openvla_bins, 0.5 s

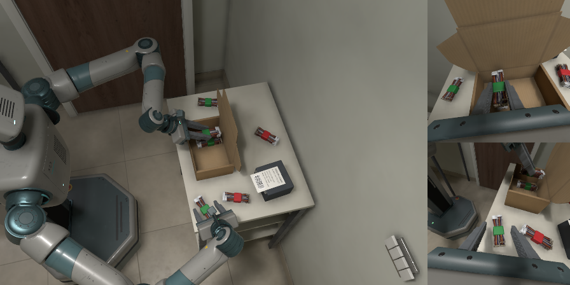R -28 242 1275, -28 -21 94, 92 -33 21, 70. L -30 -38 1387, 72 15 68, 25 85 -46, 34. Base. Camera 1296, 3 -48 -88

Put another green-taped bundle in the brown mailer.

124 131 152 128 128 129 139 131 140 151 128 128 128 49 128 128 128
